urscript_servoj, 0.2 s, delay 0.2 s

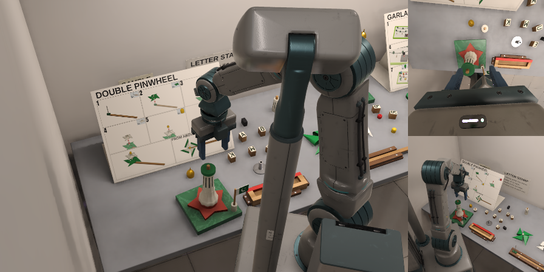R joints -57 7 5 122 -1 50 18, 245 331 224, 0 0 -100, 69 -73 0, 62. Torso joints 518. Camera -605 160 1116, 70 16 -70, 22 -98 -1
servoj([-0.9875, 0.1229, 0.0797, 2.1365, -0.0132, 0.8796, 0.3184])
rq_move(112)
set_torso([0.518])

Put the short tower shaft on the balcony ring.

servoj([-0.8607, 0.1913, -0.0222, 2.0331, 0.0037, 0.9188, 0.0966])
